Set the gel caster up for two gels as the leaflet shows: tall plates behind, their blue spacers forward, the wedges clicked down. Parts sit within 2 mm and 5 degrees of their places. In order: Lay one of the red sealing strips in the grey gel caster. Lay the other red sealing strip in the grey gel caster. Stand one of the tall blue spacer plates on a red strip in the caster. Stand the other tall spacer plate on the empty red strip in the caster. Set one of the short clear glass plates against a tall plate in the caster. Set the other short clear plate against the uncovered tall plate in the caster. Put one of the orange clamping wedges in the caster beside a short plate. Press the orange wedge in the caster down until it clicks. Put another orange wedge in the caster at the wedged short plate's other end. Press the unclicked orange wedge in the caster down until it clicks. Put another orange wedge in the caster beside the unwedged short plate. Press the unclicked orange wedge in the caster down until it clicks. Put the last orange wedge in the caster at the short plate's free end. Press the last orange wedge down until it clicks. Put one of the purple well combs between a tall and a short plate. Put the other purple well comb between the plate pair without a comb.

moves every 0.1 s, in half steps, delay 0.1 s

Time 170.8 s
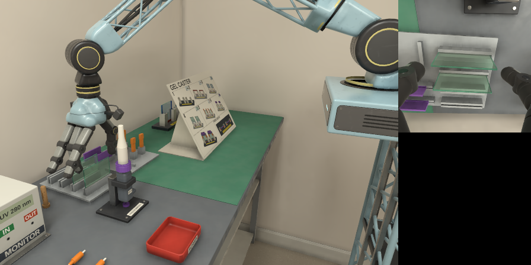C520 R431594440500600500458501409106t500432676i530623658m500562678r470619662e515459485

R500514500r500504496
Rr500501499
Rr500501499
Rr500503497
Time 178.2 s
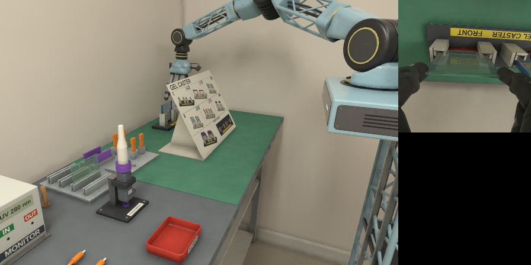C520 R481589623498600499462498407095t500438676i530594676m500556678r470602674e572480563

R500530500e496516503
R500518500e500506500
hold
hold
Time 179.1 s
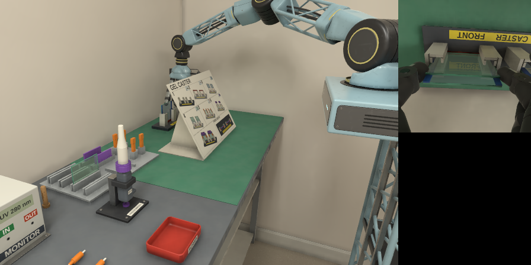C520 R481595623498600499462498407097t500437676i530594676m500558678r470602674e572483563

Rt500499500m500500499
Rt500498501i500502499m500501500
Rt500494501i500506498m500504500r500504498
Rm500504500
Rt500495500i500511495m500504500r500508495
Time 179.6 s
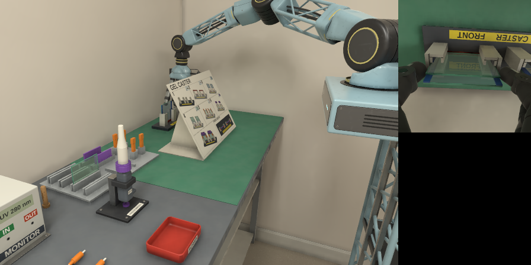C520 R481595623498600499462498407103t500433676i530598675m500560678r470605672e572483563

Rt500495499i500516490m500506500r500512491
R500490500t500495499i500516490m500506500r500510493
R500472500i500515489r500513490
R497446494i500511492
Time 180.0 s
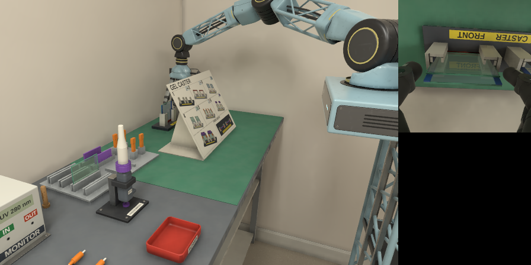C520 R481594623498600499462498407116t500427676i530615665m500566678r470612667e572483563

R494420481t500501500i500507494r500509492
R484422456
R472446426t500502500i500502498r500505496
R462478401t500502500r500503497
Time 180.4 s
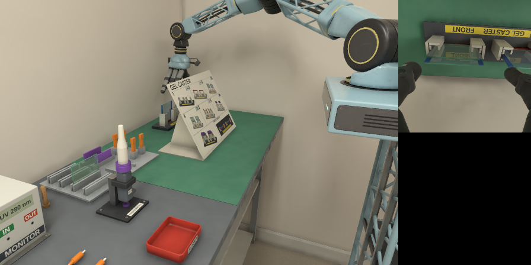C520 R479580618498600499462499407117t500427676i530623658m500567678r470619662e573473561

R460494391t500502500i500501499e488458476
R460500391r500505496
R462504393498502500500r500503497
R458504392
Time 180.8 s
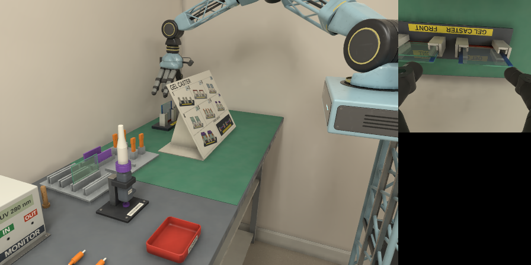C520 R470579594498600500462499408115t500429676i530624657m500567678r470621661e569462554

R460504391r500505496
R460502391r500503497e468478469
R460502391500500498500e468482469
R460502391r500505496
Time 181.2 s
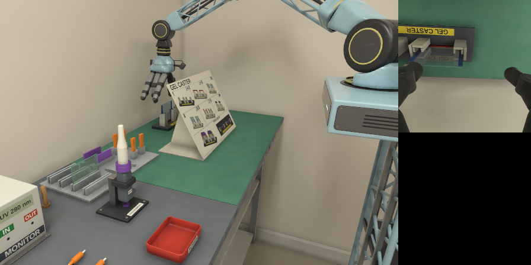C520 R462580572498600499461499408115t500429676i530624657m500567678r470619662e563457547

R458502392r500505496
R462502391498502500500
R460502391r500504496
R462502391r500502498
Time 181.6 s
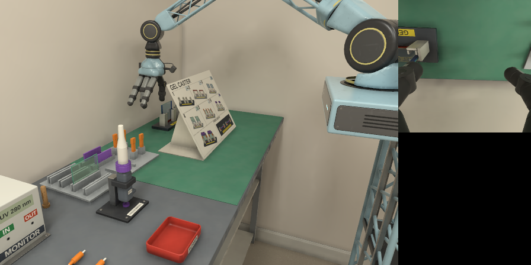C520 R454580550499600499460499408115t500429676i530624657m500567678r470623658e555453539

R462502389500500500500e458492461
R462504389e458496459
R462504391e458498459
R464504391500502500500
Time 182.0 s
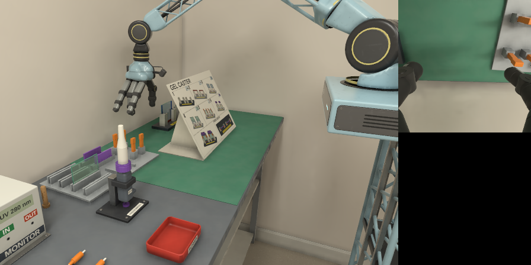C520 R446581528499600500460499408115t500429676i530624657m500567678r470624657e546451531

R466502390
R466502390
R466502390
R466502390500500498500e457508451
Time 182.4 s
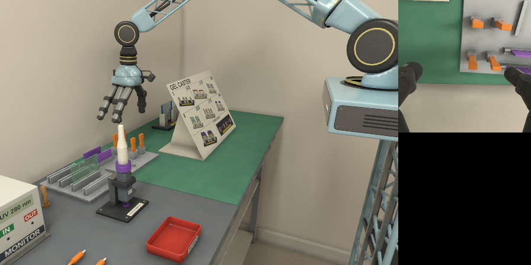C520 R439581506499600500459499409115t500429676i530624657m500567678r470624657e538450520

R466502388
R466504388
R466504390
R466504390500502500500
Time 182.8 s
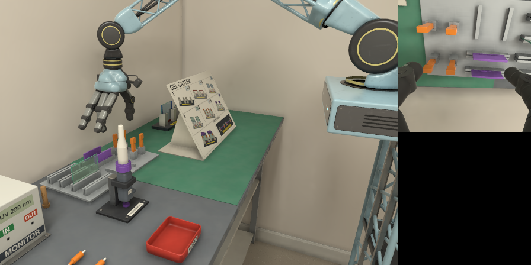C520 R433582483500600500459500409115t500429676i530624657m500567678r470624657e529452509

R466502390e461514444
R468502388
R468502388
R466504392
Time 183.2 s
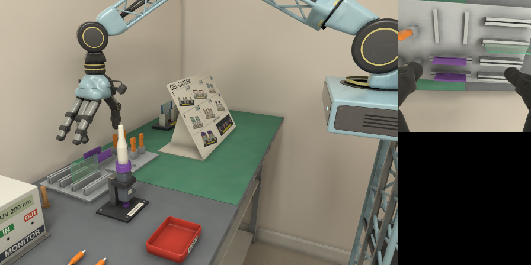C520 R427582464500600500458500409115t500429676i530624657m500567678r470624657e522455500

R467508394
R475516417
R487530452
R495530483
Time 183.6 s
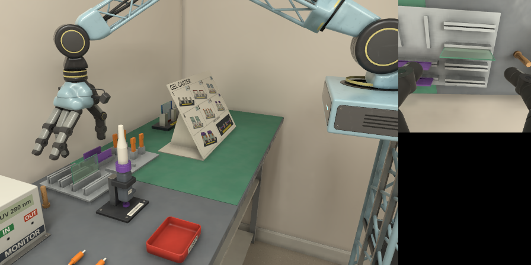C520 R421585445501600500458500409115t500429676i530624657m500567678r470624657e515459486

Re495514505
hold
hold
hold
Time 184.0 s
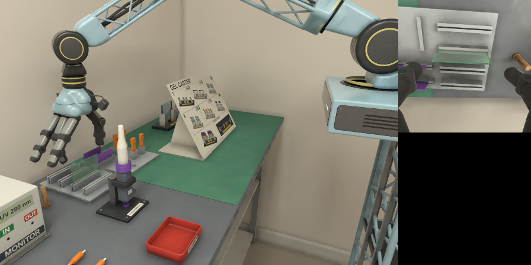C520 R421588444500600500458500409115t500429676i530624657m500567678r470624657e513463486

R500512502500502500500t500502500m500498500
R501524506m500496500
R501536506t500506501i500496503m500491501r500496503
R500540502t500500501i500501500m500499500r500500499
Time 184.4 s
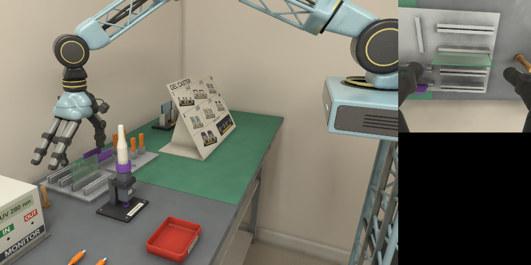C520 R421592445500600500457500410109t500431676i530623658m500564678r470624658e512465486

R502536500t500501500m500502500r500501499
R502530500
R500516500
hold
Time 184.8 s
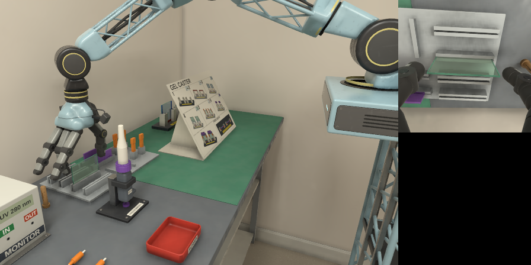C520 R421598445500600500457500410110t500432676i530625657m500565678r470625657e511468485

hold
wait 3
R498498502
hold
hold
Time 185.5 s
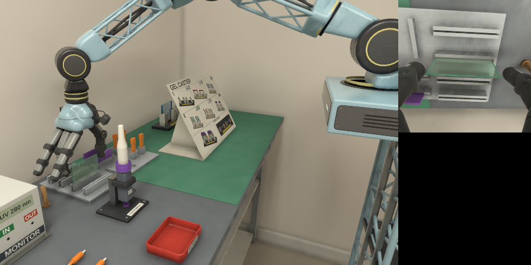C520 R421598445500600500457500409110t500432676i530625657m500565678r470625657e511468485

hold
Rt500504500m500496500
Rt500505500m500495500
Rm500495500
Rt500503500m500495500
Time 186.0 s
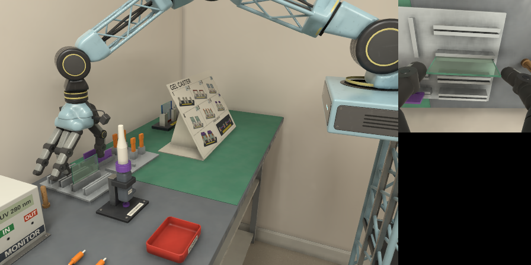C520 R421598445500600500457500410103t500435676i530625657m500562678r470625657e511468485

Rt500502500m500495500
Rt500502500m500495500
Rt500503500m500495500
Rt500501500m500497500
Rt500504500i500496503m500493500r500496503
Rt500507500i500493506m500488500r500493506
R500494502t500508501i500493506m500487500r500493506
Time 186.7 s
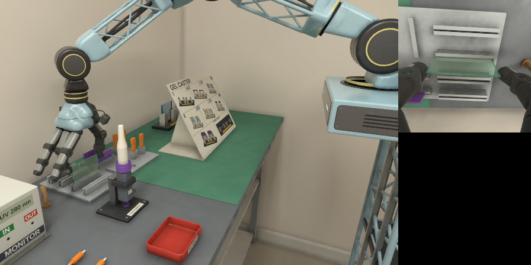C520 R421598445500600500457500410096t500437676i530621659m500556678r470622659e511468485

R500482502t500510500i500492506m500486499r500492506
R503462504i500492506r500492506
R506442511i500492506r500492506
R512438534i500492505r500492505
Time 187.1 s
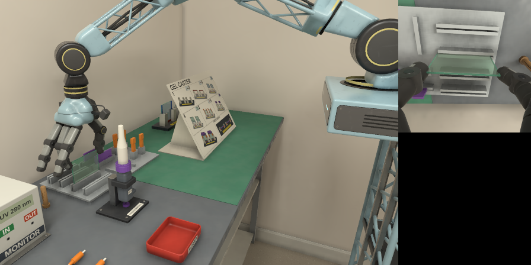C520 R421592446500600500457500410095t500438676i530612667m500556678r470612666e513464486

R522446567i500492505r500492505
R530466596i500492505r500492505e540468566
R536480607i500492505r500492505
R536492611i500492504r500492504
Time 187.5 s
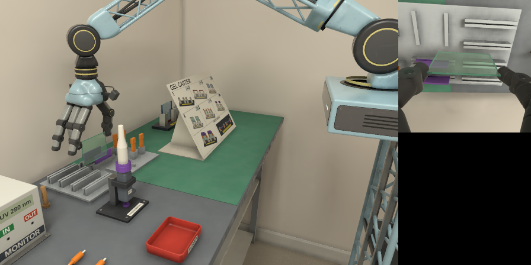C520 R426584462500600500458500409095t500438676i530603673m500556678r470603672e521456497

R536492607500498498500
R536494609r500496502
R534494610i500497501r500496502
R536494611500500500500e544490561
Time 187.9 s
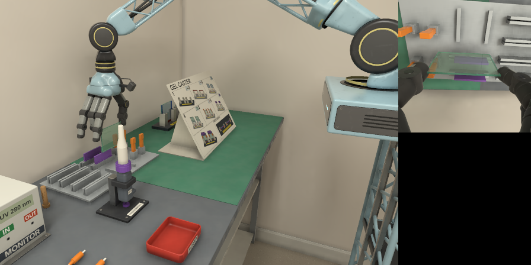C520 R433583482500600500459500409094t500438676i530597675m500556678r470597675e527453506

R536494609e546492561
R536494609e545494559
R536494609
R536494607
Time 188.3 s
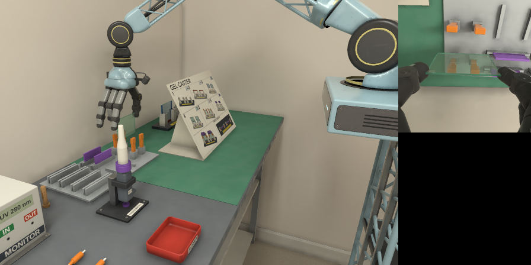C520 R440581506500600500459500409095t500438676i530595676m500556678r470594677e538451521

R536494609500498500500
R536492609
R536492609
R538492609e543506547
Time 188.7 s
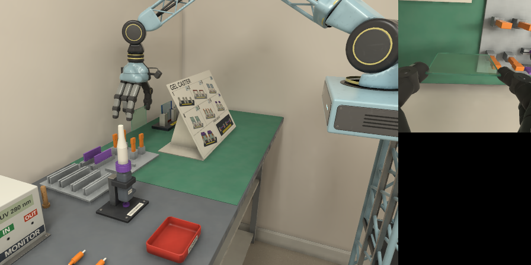C520 R447580528500600499460499409095t500438676i530595676m500556678r470594677e547450530

R536494609e543510547
R538494609e542510543
R538494607502498500500e540510540
R538494607
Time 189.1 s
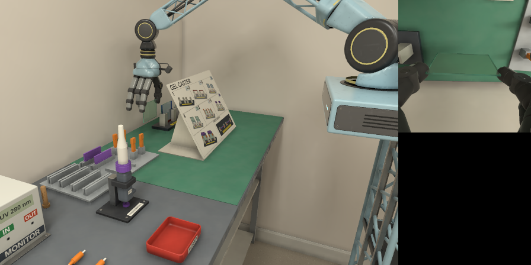C520 R455579550500600499460499408095t500438676i530595676m500556678r470594677e555452539

R536494607
R536494609
R538492607
R538492607500498500500
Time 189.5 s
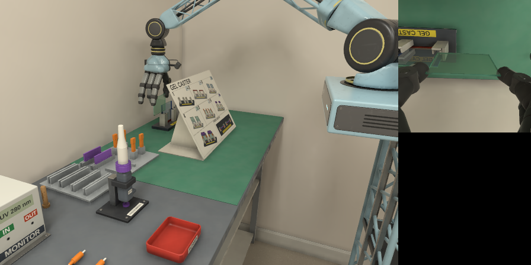C520 R461578569500600500460500408095t500438676i530595676m500556678r470594677e561454545

R535494603e531528535
R529502582
R518514554
R508518523
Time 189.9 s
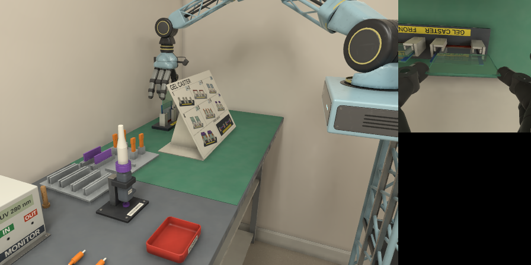C520 R468578589500600499461499408095t500438676i530595676m500556678r470594677e567461552

R501512508
hold
hold
hold
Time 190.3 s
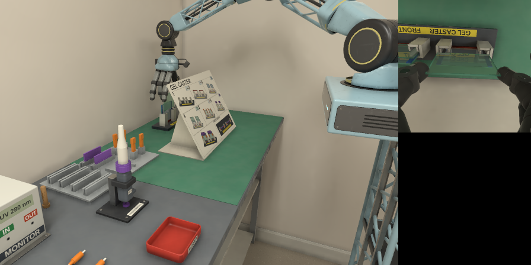C520 R468579590500600500461499408095t500438676i530595676m500556678r470594677e567462552

hold
hold
hold
R502500498
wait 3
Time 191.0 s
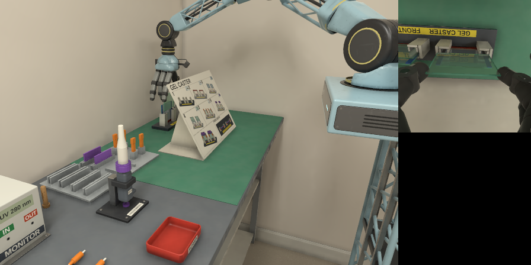C520 R468580590500600500461500408095t500438676i530595676m500556678r470594677e567461552

R492504503498500500500
R487512506496498501500
R487520506
R492524503
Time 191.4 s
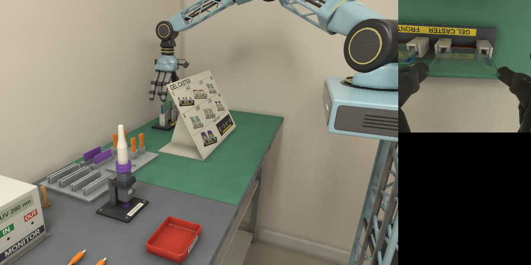C520 R467581590500600498462498408095t500438676i530595676m500556678r470594677e565465553

R498530498
R500538498
R500544500
R500542500
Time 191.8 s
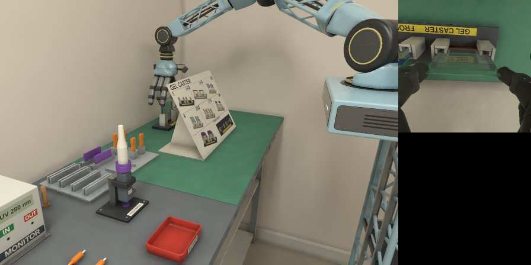C520 R466587590500600498462498408095t500438676i530595676m500556678r470594677e564468554

R500536500
R500532500
R500522500
R500508500500500502500
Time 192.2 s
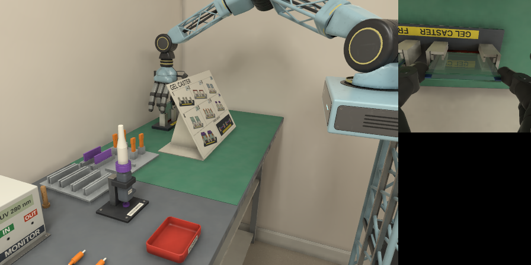C520 R466594590500600498462498408094t500438676i530595676m500556678r470594677e563471555

hold
hold
hold
Rt500504500m500493500
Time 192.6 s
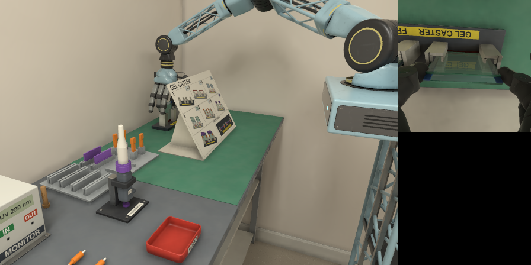C520 R466595590499600498462498408095t500438676i530595676m500556677r470594677e563471555

Rt500501500m500500501
R500504500t500499500m500501500
hold
Rt500499501m500500499
Rt500498501m500501500
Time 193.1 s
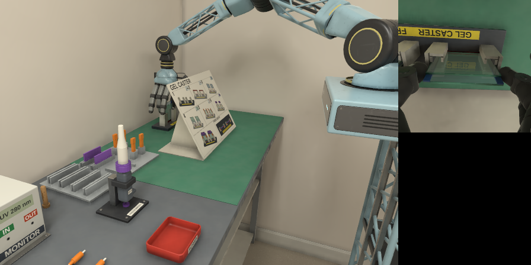C520 R466595591499600498462498408098t500437675i530595676m500558678r470594677e563472555

Rt500496501m500503500
Rt500497500
Rt500496500i500510495m500503500r500510495
Rt500494500i500519489m500506501r500517491
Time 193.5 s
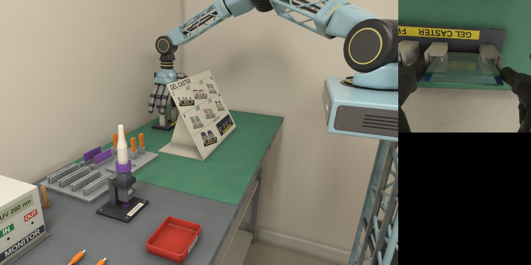C520 R466595591499600498462498408104t500434676i530595676m500561677r470594677e563472555

R500492500t500493500i500520488m500507501r500517490
R500480500i500518488r500516489
R500464500i500511492r500514489e508484499
R500450500t500500499i500508493r500512491e511476496
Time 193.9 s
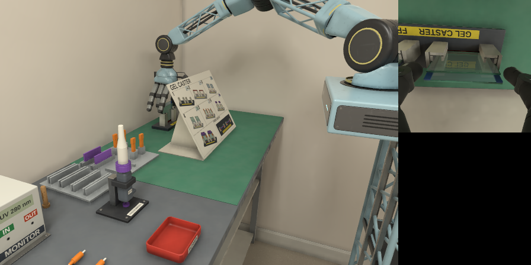C520 R466593591499600498462498408117t500427676i530618662m500567679r470614665e564470555

R500448500i500505496e511474494
R502456500t500503500e507478495
R500472498r500501499e504488497
R500488500t500502500
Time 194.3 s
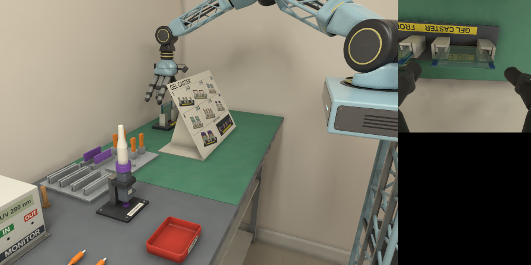C520 R466584591499600498462498408116t500428676i530625657m500568679r470624657e565466554

R500498500
hold
Rr500502498
R500498498t500501500m500500499r500502498
R496490489t500504500m500496500
